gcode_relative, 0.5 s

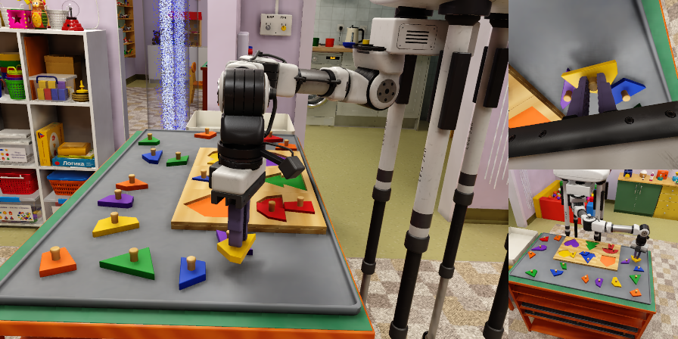R 576 538 66, 0 0 -100, 32 95 0, 13. Base. Camera 566 1123 388, -2 -94 -34, -100 0 4

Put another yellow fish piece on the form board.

G91 G1 X11.4 Y-114.5 Z18.8 A-0.3 B0.1 C-17.7 S0.0
